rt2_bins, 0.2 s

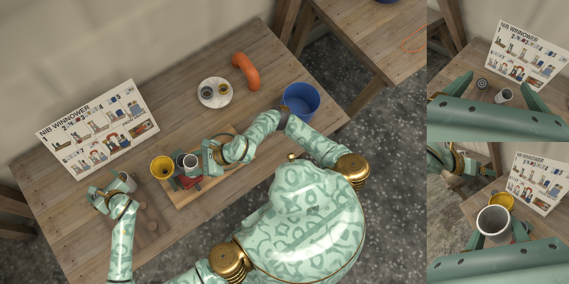R 417 163 363, 40 69 -60, 86 -51 -2, 49. L 546 442 315, 75 18 -64, 25 -97 2, 103. Base. Camera 111 283 1495, 27 -19 -94, -57 -82 0

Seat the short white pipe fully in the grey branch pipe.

0 153 128 126 129 127 128 177 106 133 102 128 125 135 16 128 128 128
